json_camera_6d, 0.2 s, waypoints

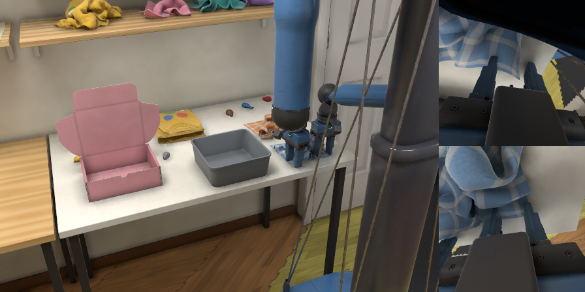R 378 21 1582, 3 88 48, 93 -20 31, 36. L 263 52 1535, 2 88 48, 45 42 -79, 43. Base. Camera 1584, -3 -88 -48
{"right": {"position": [0.378, 0.021, 1.582], "rotation": [-0.366, -0.436, 0.822, 0.930, -0.199, 0.308], "gripper": 0.036}, "left": {"position": [0.263, 0.052, 1.535], "rotation": [0.894, -0.231, 0.384, 0.447, 0.417, -0.792], "gripper": 0.043}, "base": [0.000, 0.000, 0.000]}

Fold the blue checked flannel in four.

{"right": {"position": [0.378, 0.021, 1.582], "rotation": [-0.367, -0.436, 0.822, 0.930, -0.200, 0.309], "gripper": 0.031}, "left": {"position": [0.263, 0.052, 1.535], "rotation": [0.893, -0.232, 0.386, 0.450, 0.419, -0.789], "gripper": 0.036}, "base": [0.000, 0.001, 0.000]}
